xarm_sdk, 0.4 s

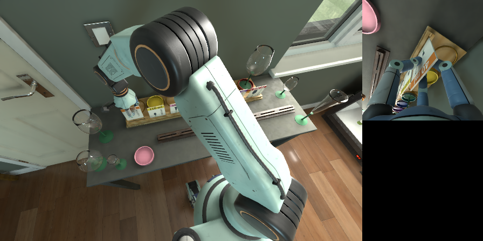R 444 337 115, -2 0 -100, 100 0 -2, 0, tips 0 -9 145, 5 3 145, -4 3 146. Base. Head -14 62. Camera 34 195 717, 45 -11 -88, -24 -97 0
arm.set_servo_cartesian([443.9, 336.8, 114.9, -178.9, 0.0, 89.9])
arm.set_gripper_position(0)
arm.move_thumb(0.0, -8.9, 145.3)
arm.move_index(5.2, 3.4, 145.4)
arm.move_middle(-4.3, 3.4, 145.7)
base.move(0.0, 0.0, 0.0)
head.move(-13.8, 62.2)

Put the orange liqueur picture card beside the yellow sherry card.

arm.set_servo_cartesian([443.7, 336.9, 107.5, -179.2, -0.1, 89.9])
arm.set_gripper_position(275)
arm.move_thumb(0.0, 21.7, 122.0)
arm.move_index(-30.7, -17.8, 106.5)
arm.move_middle(31.3, -18.0, 106.0)
head.move(-13.6, 62.2)
